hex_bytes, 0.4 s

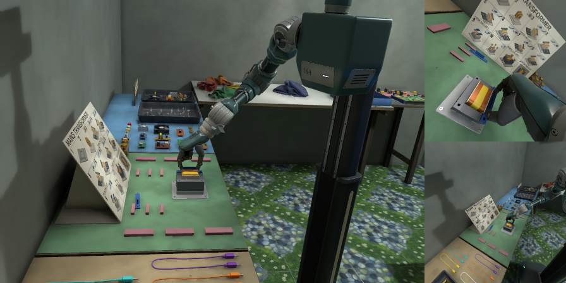R -45 565 1216, 0 100 0, -99 0 -15, 27, tips 15 18 125, 15 75 125, 6 44 67, -10 41 60, -21 40 55. Base. Camera 644, 2 35 93, 100 -7 0

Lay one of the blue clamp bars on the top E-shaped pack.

8077FE823800800800B4B7FD7AC8087FD85180A800800800800800800800800800800800800
